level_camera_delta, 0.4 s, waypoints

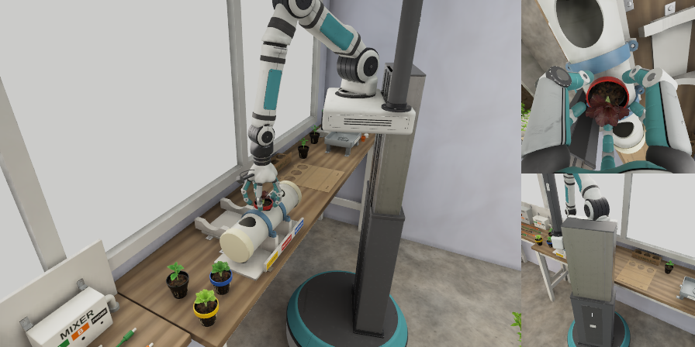R -7 612 1022, 0 100 0, 21 0 98, 78, tips 0 -48 147, 45 -15 147, 28 38 147, -28 38 147, -45 -15 147. Base. Camera 785, -1 44 90, 100 3 0

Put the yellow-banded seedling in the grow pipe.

R499489499500500500501t500500499i500500499m499500499r501499499l500500499 B500500500
